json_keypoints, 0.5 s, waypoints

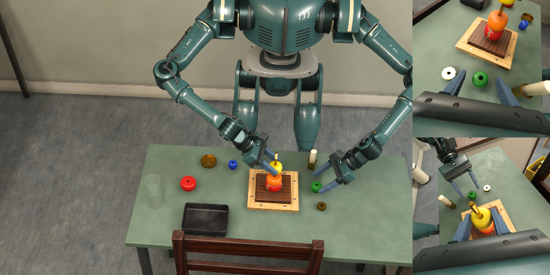R 506 -7 137, 9 73 -68, 99 -13 -1, 43. L 484 151 42, 18 -71 -68, -97 -23 -1, 67. Base. Camera 1668 -62 1464, -69 -10 -72, -11 99 -3
{"right": {"points": [495.3, -94.6, 218.5, 475.1, -3.3, 137.0, 537.4, -11.7, 136.4]}, "left": {"points": [462.4, 236.1, 124.0, 441.1, 141.1, 41.5, 525.9, 161.0, 42.6]}, "base": [0.0, 0.0, 0.000]}

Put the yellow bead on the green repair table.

{"right": {"points": [495.7, -94.9, 298.9, 479.1, -4.2, 217.4, 533.5, -11.3, 216.9]}, "left": {"points": [468.6, 219.5, 186.6, 442.5, 125.7, 104.0, 528.1, 141.7, 104.7]}, "base": [0.0, -0.2, 0.000]}
